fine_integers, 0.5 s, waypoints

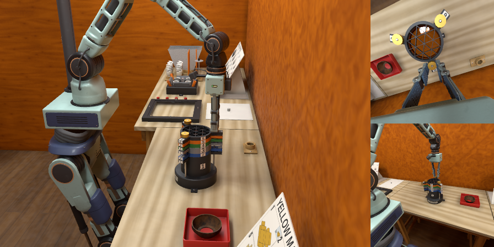R 518 -149 221, 0 0 -100, 10 99 0, 24. Base. Camera 505 -1315 718, -7 92 -39, 100 7 -1
51771,-14882,22092,1617,31366,0,2391,0,0,0

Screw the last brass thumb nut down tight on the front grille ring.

51770,-14887,21992,1856,31352,-2,3918,1,0,1
